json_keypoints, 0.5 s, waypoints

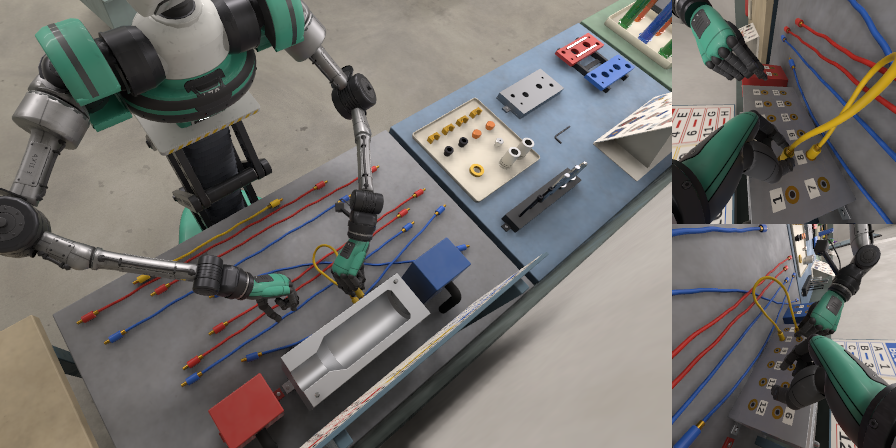R 542 -102 132, 62 0 -78, 0 100 0, 14, tips 15 26 125, 16 68 125, 6 43 74, -10 40 66, -22 39 59. L 592 73 112, 66 3 -75, -6 100 -1, 5, tips 14 -32 124, 16 -59 125, 7 -45 63, -10 -43 56, -22 -42 51. Base. Camera 752 -238 1068, -31 35 -89, 60 79 10
{"right": {"points": [466.9, -102.2, 226.0, 541.7, -119.2, 132.1, 541.5, -85.0, 132.0], "thumb": [14.9, 26.3, 124.7], "index": [15.6, 67.8, 125.3], "middle": [6.2, 43.2, 73.9], "ring": [-9.8, 40.1, 65.9], "little": [-21.6, 39.5, 59.4]}, "left": {"points": [512.5, 69.0, 202.2, 591.0, 85.0, 112.0, 592.4, 60.5, 112.2], "thumb": [14.3, -32.4, 124.0], "index": [15.9, -59.4, 125.5], "middle": [6.9, -44.6, 62.7], "ring": [-10.0, -42.8, 55.6], "little": [-22.0, -42.2, 50.7]}, "base": [0.0, 0.0, 0.000]}

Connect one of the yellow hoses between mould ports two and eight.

{"right": {"points": [466.8, -102.2, 226.0, 541.5, -119.2, 132.1, 541.3, -84.7, 132.0], "thumb": [15.1, 26.1, 124.2], "index": [15.4, 67.2, 125.3], "middle": [6.2, 43.7, 73.8], "ring": [-9.8, 40.0, 65.9], "little": [-21.5, 39.5, 59.2]}, "left": {"points": [515.7, 69.6, 203.0, 594.5, 83.5, 113.0, 595.7, 63.5, 113.1], "thumb": [20.9, -64.3, 109.0], "index": [21.5, -30.2, 111.5], "middle": [6.9, -44.6, 63.7], "ring": [-10.0, -42.8, 56.5], "little": [-21.7, -42.2, 50.7]}}
